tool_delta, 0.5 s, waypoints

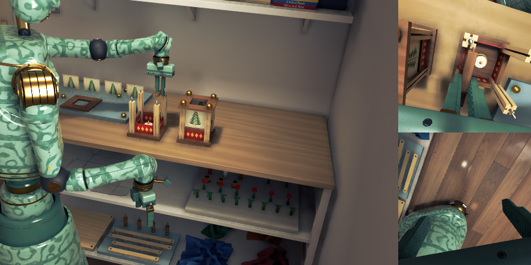R -145 945 1128, 0 100 0, 46 0 -89, 110. L -130 640 1571, -1 100 -8, -98 0 19, 11. Base. Camera 1625, 3 47 88, 100 -6 0

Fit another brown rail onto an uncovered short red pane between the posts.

R500500500 L500497515501500500489 B500500500
